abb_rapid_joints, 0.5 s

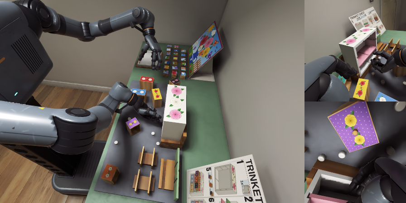R joints 74 12 -112 86 22 -80 -30, 565 45 111, 93 -37 -3, 7 26 -96, 22, tips 17 27 124, 25 66 125, 6 67 125, -13 40 66. L joints 10 52 5 106 91 -86 -13, 502 304 239, -27 -32 -91, -75 66 0, 96, tips 17 11 122, 28 -100 125, 6 -106 125, -13 -40 67. Torso joints 747. Base. Camera 547 -357 719, -1 64 -77, 100 4 2
T_ROB_R: MoveAbsJ [73.9,12.2,-112.1,86.3,21.6,-80.4,-29.7], vmax, fine, tool0;
T_ROB_R: g_MoveTo 22.4;
T_ROB_R: Set_thumb [17.1,27.3,123.6];
T_ROB_R: Set_index [25.2,65.8,124.9];
T_ROB_R: Set_middle [5.6,66.7,125.1];
T_ROB_R: Set_ring [-13.1,40.5,66.4];
T_ROB_L: MoveAbsJ [9.8,52.2,5.1,106.3,91.3,-86.1,-12.9], vmax, fine, tool0;
T_ROB_L: g_MoveTo 96.0;
T_ROB_L: Set_thumb [16.7,11.4,122.3];
T_ROB_L: Set_index [28.5,-100.3,125.3];
T_ROB_L: Set_middle [5.6,-105.6,124.6];
T_ROB_L: Set_ring [-13.1,-40.2,66.6];
Set_torso [747.0];
Set_base [0.0,0.0,0.0];

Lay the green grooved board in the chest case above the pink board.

T_ROB_R: MoveAbsJ [66.8,20.1,-103.4,93.9,17.3,-88.3,-3.5], vmax, fine, tool0;
T_ROB_R: g_MoveTo 22.7;
T_ROB_R: Set_thumb [17.1,26.5,123.6];
T_ROB_R: Set_index [25.6,66.1,124.9];
T_ROB_R: Set_middle [5.6,67.3,125.1];
T_ROB_R: Set_ring [-13.3,40.7,66.3];
T_ROB_L: Set_thumb [16.9,11.1,122.0];
T_ROB_L: Set_index [29.0,-104.5,123.6];
T_ROB_L: Set_middle [5.6,-105.7,124.6];
T_ROB_L: Set_ring [-13.1,-40.2,66.9];
